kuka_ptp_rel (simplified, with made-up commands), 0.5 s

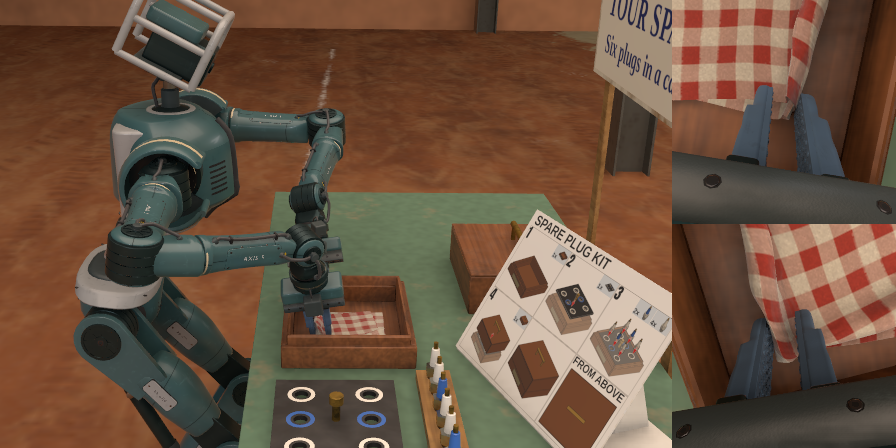R joints 93 93 -102 125 96 -66 -62, 345 -335 38, 15 30 -94, 99 0 15, 18. L joints 92 -6 -102 96 73 -50 18, 346 -219 41, 14 -51 -85, -99 -1 -16, 18. Torso joints 304. Base. Camera 347 -1848 841, 2 93 -36, 100 -1 1

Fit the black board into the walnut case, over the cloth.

R: PTP_REL {A1 0.51, A2 1.21, A3 0.94, A4 1.08, A5 0.60, A6 -1.33, A7 0.04}
R: GRIP(21.5)
L: PTP_REL {A1 0.77, A2 -0.11, A3 0.76, A4 1.06, A5 0.18, A6 -0.86, A7 1.03}
L: GRIP(22.0)
